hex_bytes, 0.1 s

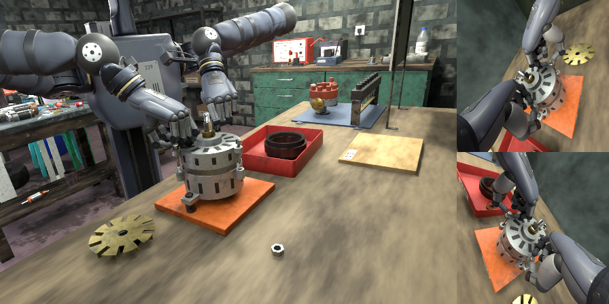R -127 203 540, 0 100 0, 100 0 -3, 5, tips 17 33 106, 19 62 108, 6 43 74, -10 40 65, -21 39 59. L -49 203 648, 0 100 0, -21 -1 98, 6, tips 17 -32 106, 18 -62 108, 7 -43 73, -10 -40 63, -21 -39 58. Camera 345, -3 37 93, 100 9 0

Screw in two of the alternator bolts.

8008008007F77F7615F2D8008008008008008008008008008008008008008008007FF80B7FF804804614F1180080080080080080080080280F800800800800800800
